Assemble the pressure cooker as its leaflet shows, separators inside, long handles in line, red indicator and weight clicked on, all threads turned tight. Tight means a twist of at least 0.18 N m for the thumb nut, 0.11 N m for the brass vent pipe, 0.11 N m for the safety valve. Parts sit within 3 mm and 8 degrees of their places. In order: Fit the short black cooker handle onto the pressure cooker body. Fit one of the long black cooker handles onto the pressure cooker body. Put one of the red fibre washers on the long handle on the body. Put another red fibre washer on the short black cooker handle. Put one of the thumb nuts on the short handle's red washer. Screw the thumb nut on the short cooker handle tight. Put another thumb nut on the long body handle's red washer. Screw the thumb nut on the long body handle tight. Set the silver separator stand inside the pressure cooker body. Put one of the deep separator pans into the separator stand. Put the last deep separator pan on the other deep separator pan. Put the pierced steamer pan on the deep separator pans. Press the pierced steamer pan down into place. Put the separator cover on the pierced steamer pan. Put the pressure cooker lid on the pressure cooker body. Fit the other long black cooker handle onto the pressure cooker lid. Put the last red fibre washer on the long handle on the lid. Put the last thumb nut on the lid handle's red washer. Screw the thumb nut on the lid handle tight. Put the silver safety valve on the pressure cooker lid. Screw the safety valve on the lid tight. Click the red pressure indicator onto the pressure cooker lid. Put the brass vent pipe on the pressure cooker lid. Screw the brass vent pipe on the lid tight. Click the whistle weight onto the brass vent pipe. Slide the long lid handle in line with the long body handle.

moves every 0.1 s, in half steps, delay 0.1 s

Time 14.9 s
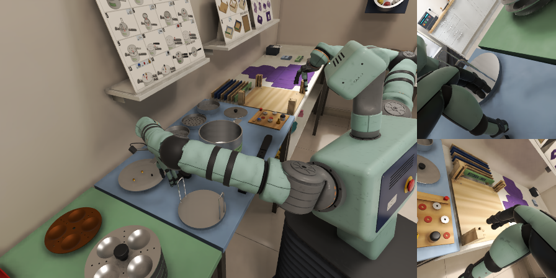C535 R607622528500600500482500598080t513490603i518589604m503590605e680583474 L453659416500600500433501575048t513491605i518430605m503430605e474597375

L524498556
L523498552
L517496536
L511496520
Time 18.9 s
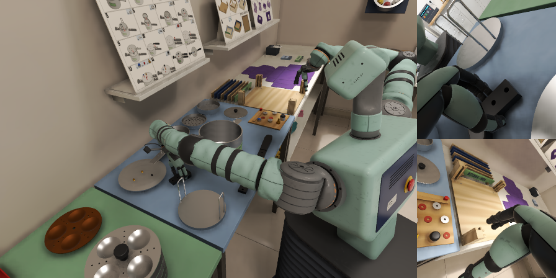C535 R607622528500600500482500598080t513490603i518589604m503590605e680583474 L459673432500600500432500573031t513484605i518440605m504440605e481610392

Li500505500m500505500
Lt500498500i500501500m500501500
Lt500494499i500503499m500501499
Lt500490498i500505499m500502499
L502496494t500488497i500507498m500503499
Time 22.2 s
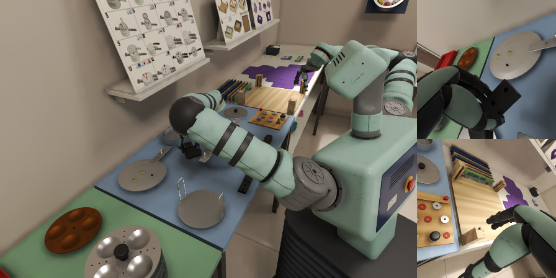C535 R607622528500600500482500598080t513490603i518589604m503590605e680583474 L476639435500600500599500515027t513482604i517442605m503442605e482571371

L536496506500572500500
L536498504501570498500
L532498503501566498500
L528498504501558498500
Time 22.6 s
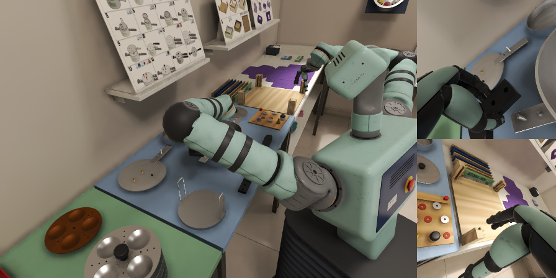C535 R607622528500600500482500598080t513490603i518589604m503590605e680583474 L483639437499600500595501469027t513482604i517442605m503442605e479571363

L522498502501542498500
L513500499500526500500
L504498499500512500500t500488498i500508498m500504499
hold
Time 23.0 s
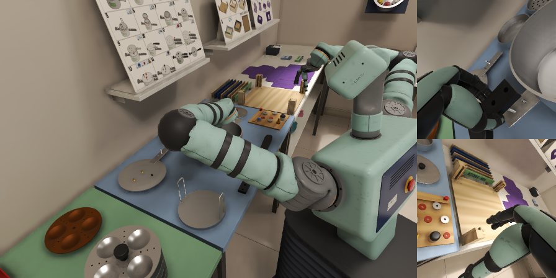C535 R607622528500600500482500598080t513490603i518589604m503590605e680583474 L486640437499600500585501448027t513482604i517442605m503442605e478573359

hold
hold
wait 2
L500496500
hold
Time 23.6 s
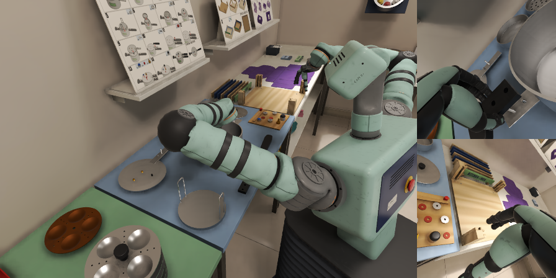C535 R607622528500600500482500598080t513490603i518589604m503590605e680583474 L486639438500600500585500448027t512482605i517442605m503441605e478573359

hold
hold
L499508498498500501500
L499518498495498503500
L499522498495496503500
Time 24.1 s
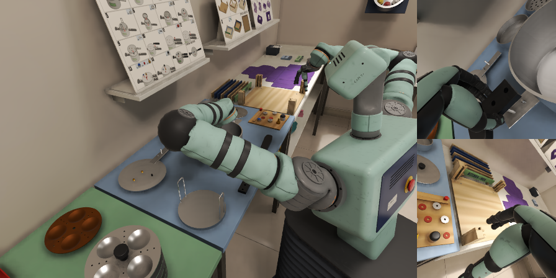C535 R607622528500600500482500598080t513490603i518589604m503590605e680583474 L486641438499600499586500448027t512482605i517442605m503441605e478573361

L499520498495496503500
L496514499
L498506499
hold
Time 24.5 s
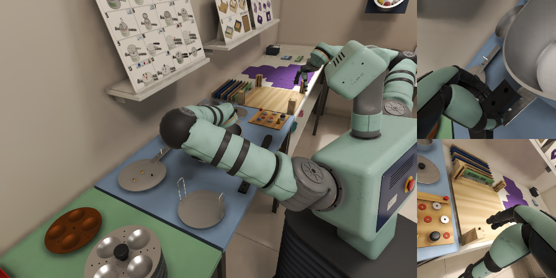C535 R607622528500600500482500598080t513490603i518589604m503590605e680583474 L485646438498600496587500450027t512482605i517442605m503441605e478574364

L500498494
L502498494
hold
L503498497
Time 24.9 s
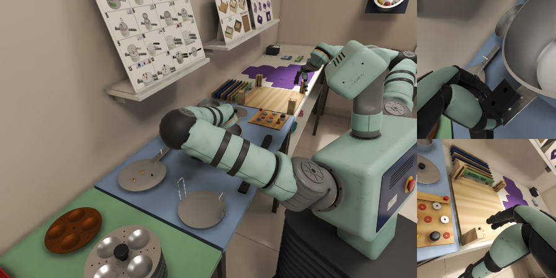C535 R607622528500600500482500598080t513490603i518589604m503590605e680583474 L486646438497600496587500450027t512482605i517442605m503441605e478574363

L503500497
L502500499
L500498500
L500498500
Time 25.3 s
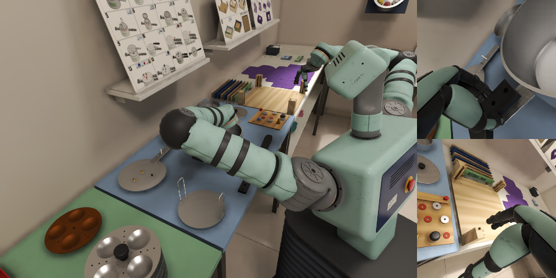C535 R607622528500600500482500598080t513490603i518589604m503590605e680583474 L486646438497600496587500450027t512482605i517442605m503441605e478574364

L498500499
L499500498
hold
hold
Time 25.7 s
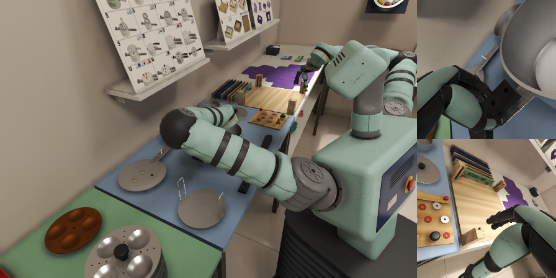C535 R607622528500600500482500598080t513490603i518589604m503590605e680583474 L486647438498600496587500450027t512482605i517442605m503441605e478575364

L501504498
L501510498
L501512498
L501512496
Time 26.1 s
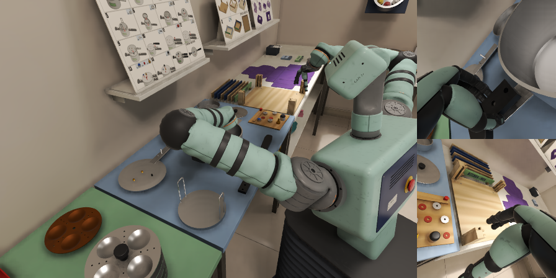C535 R607622528500600500482500598080t513490603i518589604m503590605e680583474 L486649438498600496587500450027t512482605i517442605m503441605e477576365

L499512496
L499512498
L501508498
L501504498t501491498i500506499m500504499
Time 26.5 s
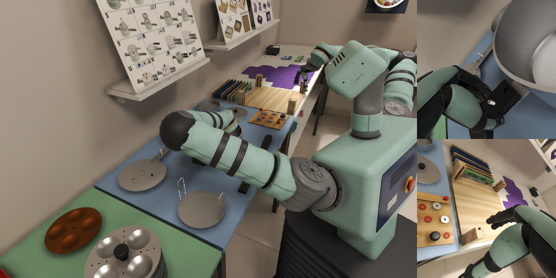C535 R607622528500600500482500598080t513490603i518589604m503590605e680583474 L486652438498600496587500450027t512482605i517442605m503441605e477577366

Lt500497500i500502500m500501500
Lt500501500i500499500m500499500
Lt500501500i500499500m500498500
Lt500502500i500498500m500498500
Lt500502500i500497500m500497500
Lt500505500i500494500m500494500
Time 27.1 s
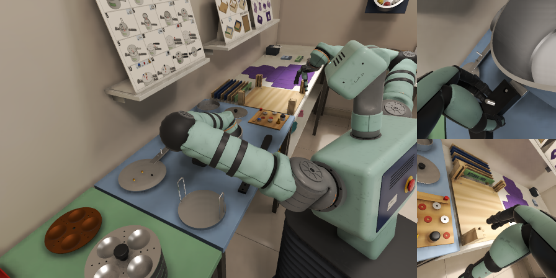C535 R607622528500600500482500598080t513490603i518589604m503590605e680583474 L486652438498600496587500450032t512484605i517440605m503439605e477577366

Lt500505500i500493500m500494500
Lm500495500
hold
hold
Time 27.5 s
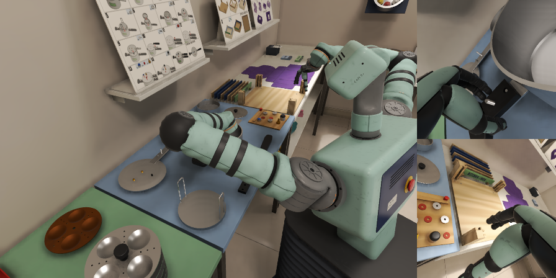C535 R607622528500600500482500598080t513490603i518589604m503590605e680583474 L486652438498600496587500450043t512489605i517433605m503433605e477577366

hold
hold
L501490498
L501480498
L501470496
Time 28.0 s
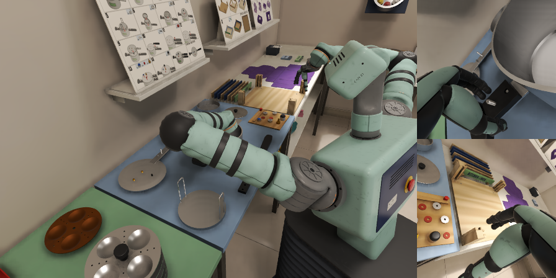C535 R607622528500600500482500598080t513490603i518589604m503590605e680583474 L486650438498600496587500450044t512489605i517433605m503432605e477577365

L501460496
L501456498
L493458496
L463462475
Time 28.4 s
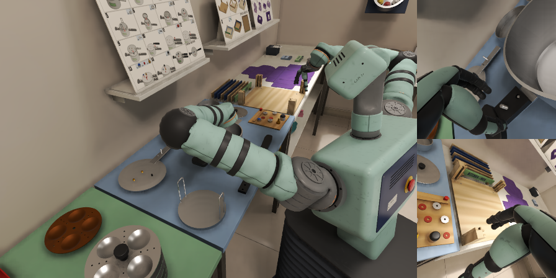C535 R607622528500600500482500598080t513490603i518589604m503590605e680583474 L485642437498600496587500450044t512489605i517433605m503432605e478573362

L432464454502500501500
L419458447502500499500
L421446449502500499500
L424442452502498499500
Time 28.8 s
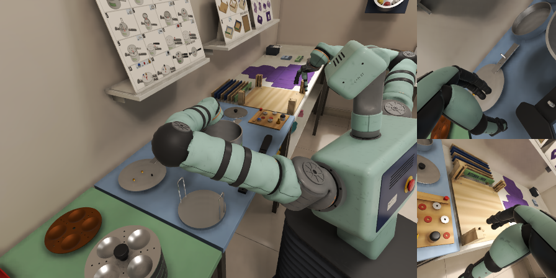C535 R607622528500600500482500598080t513490603i518589604m503590605e680583474 L469633427499600498587500450044t512489605i517433605m503432605e476574344

L428442453502498499500
L429452456
L433462459502500501500
L449476467
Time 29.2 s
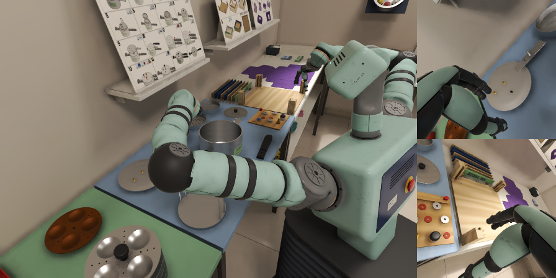C535 R607622528500600500482500598080t513490603i518589604m503590605e680583474 L451622417500600500587500450044t512489605i517433605m503432605e477577331

L469490477502498501500
L487496488
hold
hold
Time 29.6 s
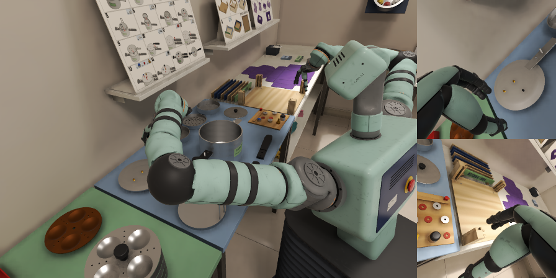C535 R607622528500600500482500598080t513490603i518589604m503590605e680583474 L448622415500600500587500451044t512489605i517433605m503432605e478578328

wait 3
L502498499
hold
L502496499
hold
hold
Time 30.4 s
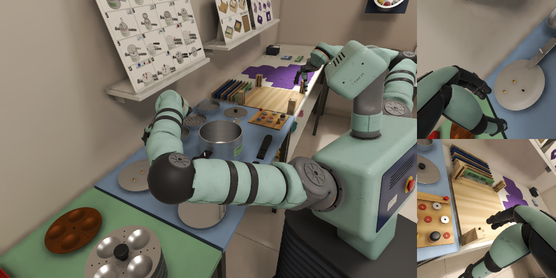C535 R607622528500600500482500598080t513490603i518589604m503590605e680583474 L449622415500600500587500451044t512489605i517433605m503432605e478578328

R491498489500496500500t500505501i500495501m500494500
R479502478500490500500t500511501i500489501m500489500
R461510460500482500500i500488501m500488500
R446520446500476500500t500512500i500489500m500488500
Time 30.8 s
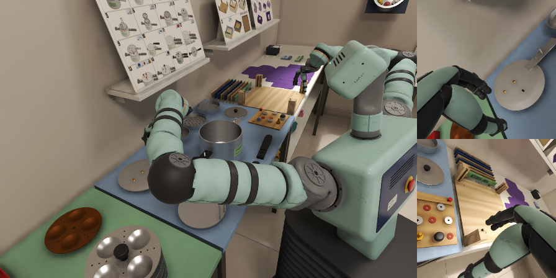C535 R604623525500600500477500597073t513496605i518581606m503582605e679583475 L449622415500600500587500451044t512489605i517433605m503432605e478578328

R441534442500472500500t500508501i500496501m500498500
R441544442500468500500t500502500i500499500m500499500
R443550443499468502500t500503500i500499500m500499500
R445554443499470502500t501516498i500490499m500493499
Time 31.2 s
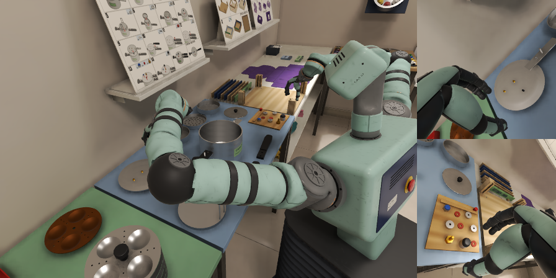C535 R590631512501600500455500590059t513505605i518575606m503577605e674584479 L449622415500600500587500451044t512489605i517433605m503432605e478578328

R446556446499470502500t500500499i500501500m500498500
R446556446499470502500t500503500i500499500m500498500
R446554446500468500500t499493501i500503500
R445554445498468499500t500496500
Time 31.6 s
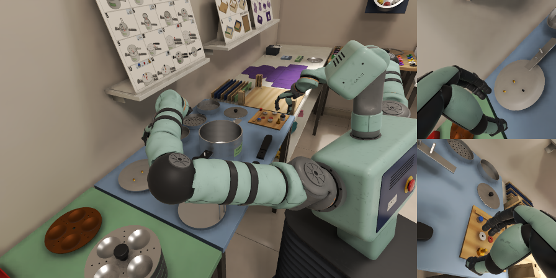C535 R578644500500600500436500577051t513509604i518573606m503573605e666588484 L449622415500600500587500451044t512489605i517433605m503432605e478578328

R443552445498470501500t500497500
R443546443499470502500
R443534443499472502500
R446522448499474502500
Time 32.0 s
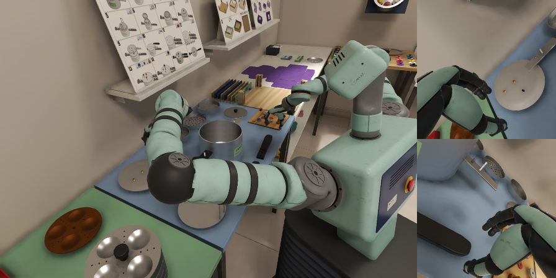C535 R565656488501600500420501560053t513506605i518572606m503573605e653593489 L449622415500600500587500451044t512489605i517433605m503432605e478578328

R461510460500482500500
R478502475500488500500
R491498487
hold
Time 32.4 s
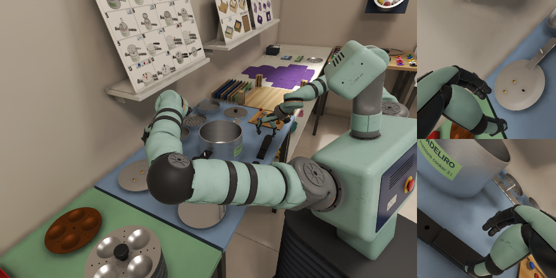C535 R557658480501600500413501549053t513506605i518572606m503573605e646595491 L449622415500600500587500451044t512489605i517433605m503432605e478578328

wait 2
R502498501
hold
R502498501
hold
R504498501
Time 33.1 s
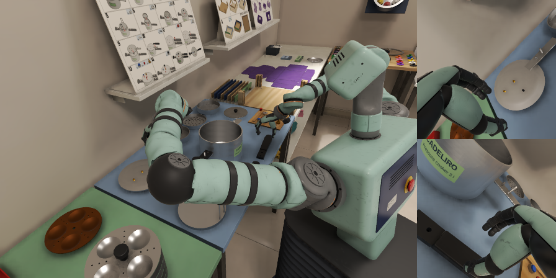C535 R557658481501600500413501549053t513506605i518572606m503573605e646595491 L449622415500600500587500451044t512489605i517433605m503432605e478578328

hold
hold
R503518497501496502500
R505538495501492502500
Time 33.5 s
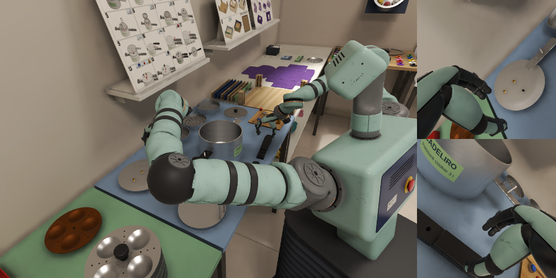C535 R557659481500600500413500549053t513506605i518572606m503573605e647596491 L449622415500600500587500451044t512489605i517433605m503432605e478578328

R507546496500492500500
R507542498500494500500
R505530497
R502518499500498500500
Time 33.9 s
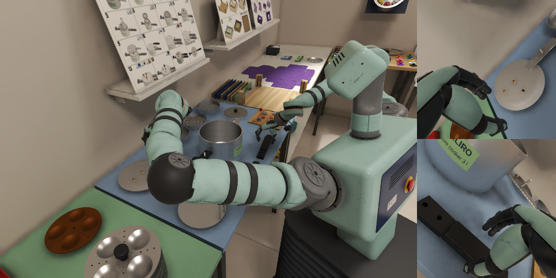C535 R558669480500600500410500544053t513506605i518572606m503573605e647602492 L449622415500600500587500451044t512489605i517433605m503432605e478578328

R501512498
R501510498
R502506499
hold
